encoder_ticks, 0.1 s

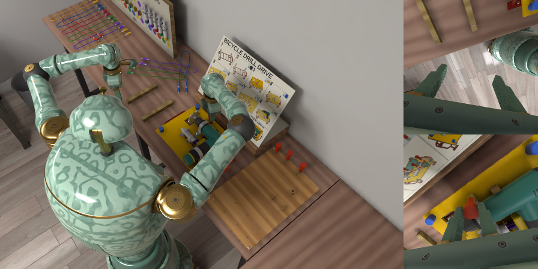R joints 108 13 -114 73 133 -86 123, 548 -73 145, 1 1 -100, -68 -73 -1, 25. L joints 94 65 -77 118 139 -125 46, 407 302 226, 0 -1 -100, -78 -62 0, 81. Torso joints 363. Base. Camera -256 -516 1349, 48 29 -83, 52 -85 0
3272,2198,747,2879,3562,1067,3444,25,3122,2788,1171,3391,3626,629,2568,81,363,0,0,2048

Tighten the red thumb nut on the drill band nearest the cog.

3272,2203,748,2886,3564,1069,3443,35,3122,2788,1171,3393,3627,629,2570,81,363,0,0,2048
